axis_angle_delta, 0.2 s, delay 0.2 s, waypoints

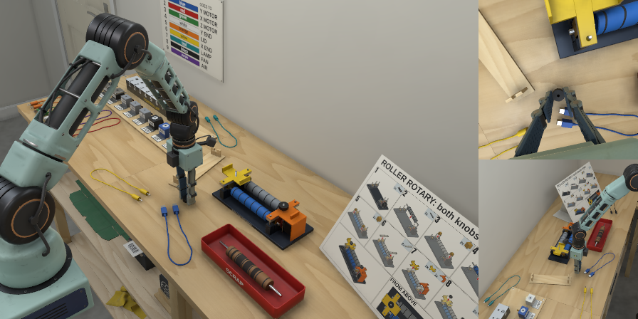R 511 185 27, 0 0 -100, 3 -100 0, 26. Base. Camera -72 -739 888, 54 63 -56, 77 -64 2

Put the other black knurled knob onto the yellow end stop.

position: 1.4 -0.6 3.8; rotation: 0.01 0.01 1.00 27.9; gripper: 0.0
base: 0.0 0.0 0.0
